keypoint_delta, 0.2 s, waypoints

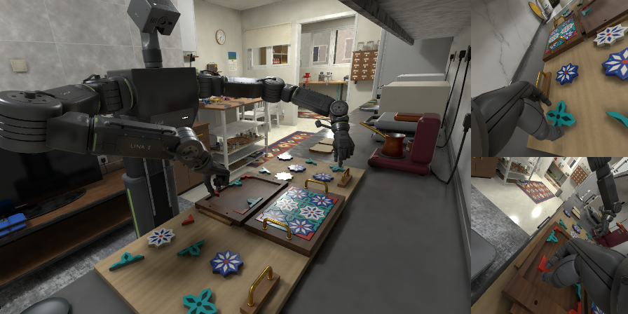R -77 337 630, 0 100 0, 61 0 79, 0, tips 13 32 104, 13 50 106, 5 36 58, -8 34 51, -18 34 47. L 377 346 848, 0 100 0, 11 0 99, 28, tips 12 -11 105, 13 -67 106, 6 -36 62, -8 -34 56, -18 -33 50. Base. Camera 1294, -2 34 94, 100 5 0

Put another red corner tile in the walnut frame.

R496514493507501515509499513t500505500i501496499m500500500r500500500l500500500 L500514498501500504499500496i500500500m500500499r500500500l500500499 B500500500
